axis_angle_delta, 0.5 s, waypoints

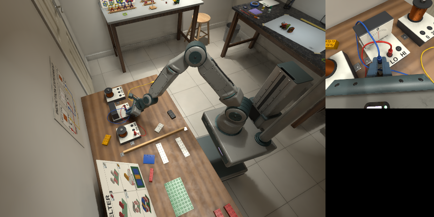R 635 -280 54, 65 -29 -71, -40 -92 1, 11. Base. Camera 597 372 957, -17 -55 -82, -96 29 0

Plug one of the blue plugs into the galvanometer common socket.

position: -0.1 0.1 0.0; rotation: -0.04 -1.00 -0.08 0.7; gripper: 0.0
base: 0.0 0.0 0.0
